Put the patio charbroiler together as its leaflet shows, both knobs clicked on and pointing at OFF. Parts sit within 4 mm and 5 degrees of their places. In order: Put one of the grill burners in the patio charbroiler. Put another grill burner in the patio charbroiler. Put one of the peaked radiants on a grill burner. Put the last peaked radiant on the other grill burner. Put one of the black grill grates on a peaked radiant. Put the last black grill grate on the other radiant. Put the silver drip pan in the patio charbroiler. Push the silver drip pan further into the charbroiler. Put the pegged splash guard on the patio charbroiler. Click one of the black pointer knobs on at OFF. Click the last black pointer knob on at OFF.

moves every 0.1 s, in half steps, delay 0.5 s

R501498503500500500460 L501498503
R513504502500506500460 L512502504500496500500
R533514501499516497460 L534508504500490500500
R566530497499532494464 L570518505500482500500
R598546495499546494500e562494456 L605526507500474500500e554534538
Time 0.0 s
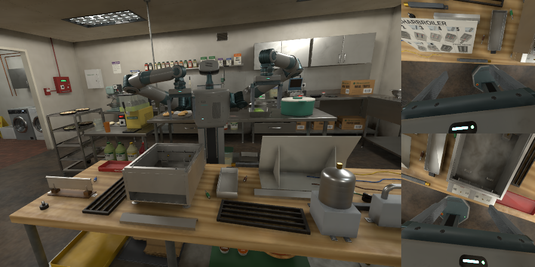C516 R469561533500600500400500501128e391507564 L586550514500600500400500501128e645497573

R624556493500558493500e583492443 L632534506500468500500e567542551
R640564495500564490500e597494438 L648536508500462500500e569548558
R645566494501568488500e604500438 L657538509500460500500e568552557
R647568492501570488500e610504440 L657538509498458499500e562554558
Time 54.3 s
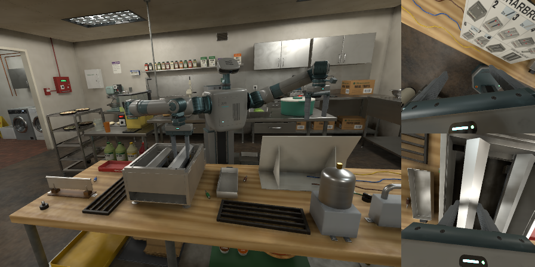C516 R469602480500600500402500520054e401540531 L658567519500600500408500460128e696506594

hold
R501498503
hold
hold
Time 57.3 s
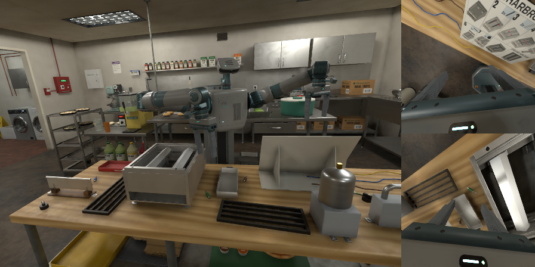C516 R504590453509600498438507578081e427530506 L658568519500600500408500460128e696506594

R613554411506564487500
R610552411506564487500
R600554419506558487500e629538465
R583560433505548489500
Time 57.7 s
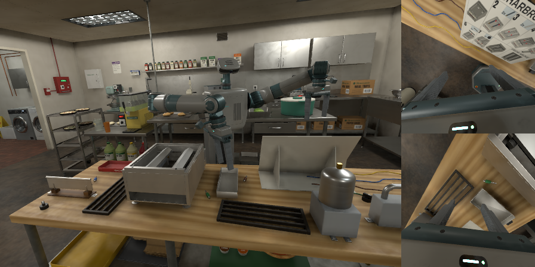C516 R523597438515599497471508595081e444531495 L658568519500600500408500460128e696506594

R560562452501536491500
R533558470499522494500
R513546485498512496500
R502528494
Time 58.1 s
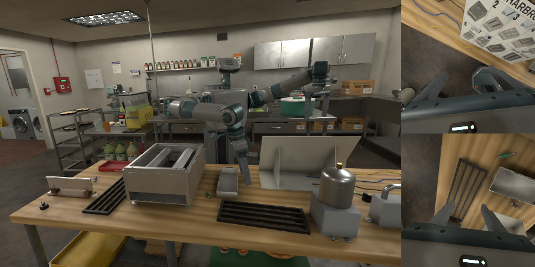C516 R541606423520598495507503600081e464536487 L659568519500600500408500460128e696506594

hold
hold
R499500502
hold
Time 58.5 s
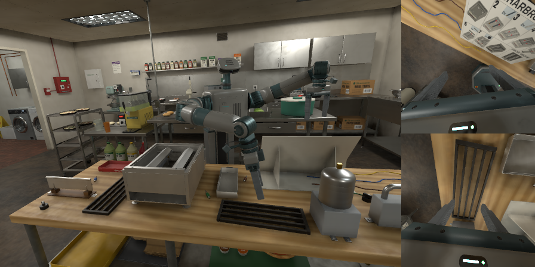C516 R551616415523597494526500596081e478542484 L659568519500600500408500460128e697506595

hold
hold
R498498503
R495500504
hold
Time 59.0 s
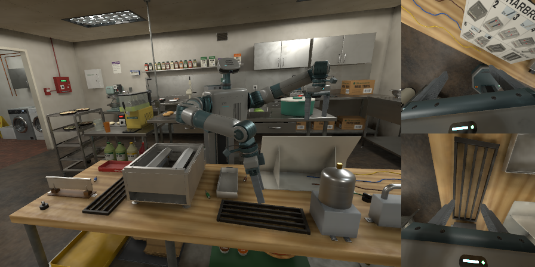C516 R551618415524597493528500596081e479544484 L659568519500600500408500460128e697506595

hold
R497498501
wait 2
R499520502
R499544502
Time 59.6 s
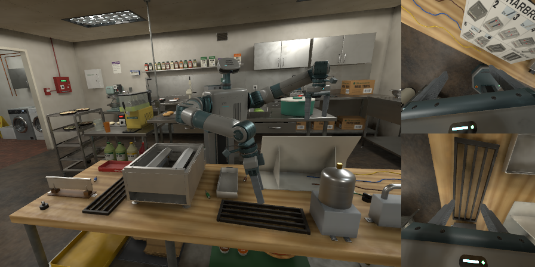C516 R551619415524597493528501596081e478544484 L659568519500600500408500460128e697506595

R498570503502500501500
R499582502
R499582502
R501574503
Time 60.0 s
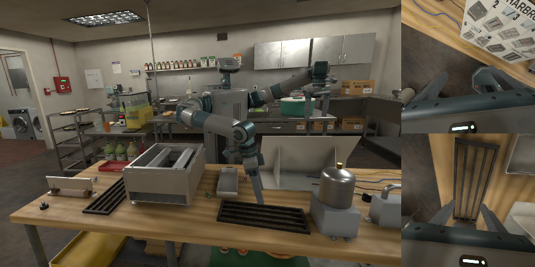C516 R551619414524597493528500596081e479544484 L659568519500600500408500460128e697506595

R498558503
R498540503498500499500
R498524503
hold
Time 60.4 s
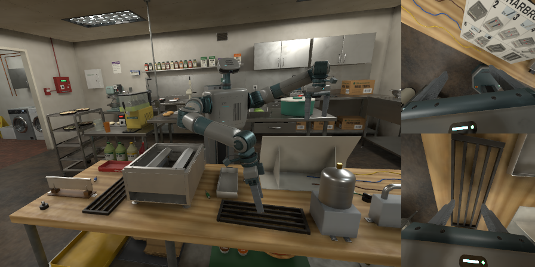C516 R551630414523597494528500596081e480550483 L659568519500600500408500460128e697506595

hold
hold
R499498502500500500460
R499498502500500500460
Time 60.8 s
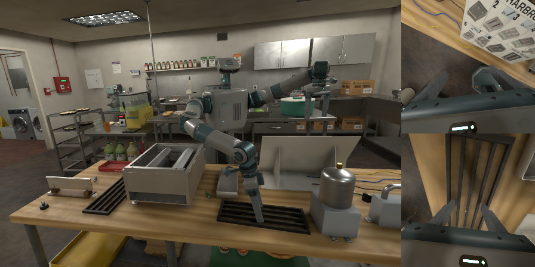C516 R551640415523597493528500596081e481556483 L659568519500600500408500460128e697506595

R499498502500500500460
R499498502500500500490
R499494502500500500490
R499476502500500500490
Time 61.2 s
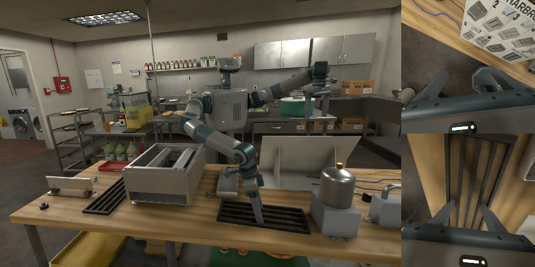C516 R551640414524597493528500596081e481557484 L659568519500600500408500460128e697506595

R499452502
R499418502
R499388502
R499378504
R497402505
R498436503
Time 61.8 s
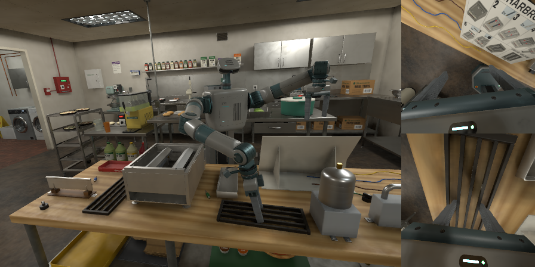C516 R551640415524597493528500596070e481557484 L659568519500600500408500460128e697506595

hold
hold
hold
hold
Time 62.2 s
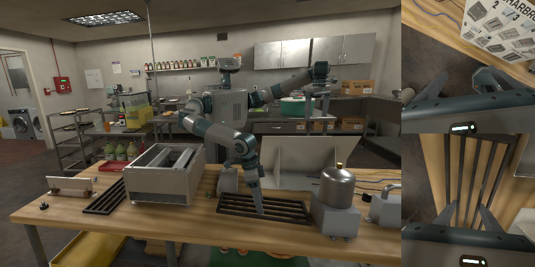C516 R551628414523597494528500596070e480550483 L659568518500600500408500460128e697506595

hold
hold
hold
R499484504
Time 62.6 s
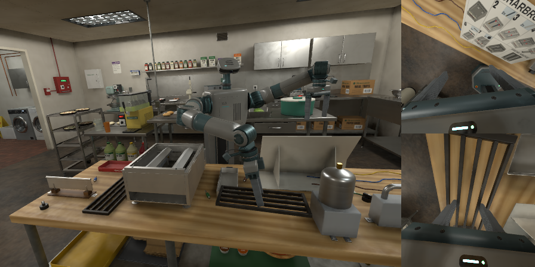C516 R551622414523597494528500596070e479547484 L659568518500600500408500460128e697506595

hold
hold
hold
hold
R499460504
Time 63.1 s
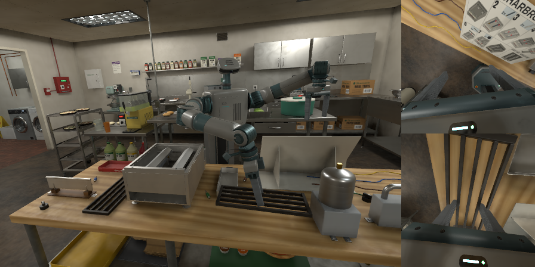C516 R551622414523597494528500596070e479547484 L659568518500600500408500460128e697506595

R499430504
R499382504e508446503
R498348506e511428505
R498324506e520418506
R498312506e528414509
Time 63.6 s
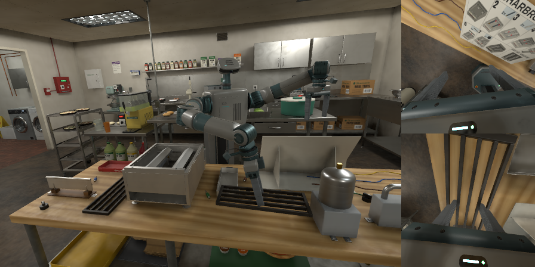C516 R551622414523597494528500596070e479546484 L659568518500600500408500460128e697506595

R497310508498494499500e534414514
R496316512497486501500e543416515
R495352525495462504500e540432513
R493394539494438508500e536454511
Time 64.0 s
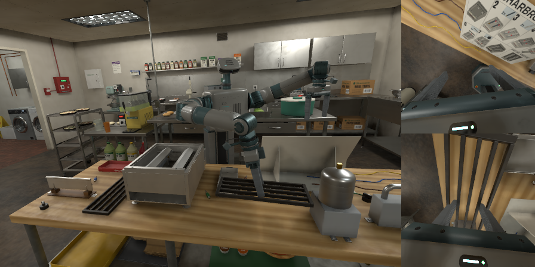C516 R551609414523597494528500596070e479539484 L659568518500600500408500460128e697506595

R490432549496420509500e531472507
R489450551498414510500e530482506
R490454554499414509500e527484504
R488458552500414507500e527486504
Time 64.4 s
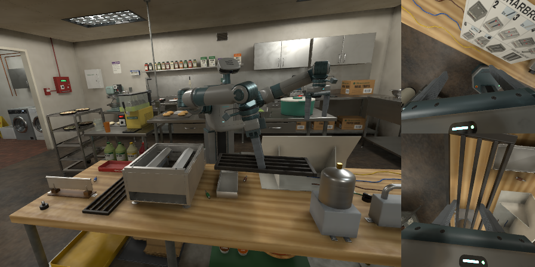C516 R551580415523597495524500597070e483525486 L659568518500600500408500460128e697506595

R487462554501414506500e522488503
R488468555503412502500e520492502
R490478554504412501500e519498501
R490486554507412500500e516504501
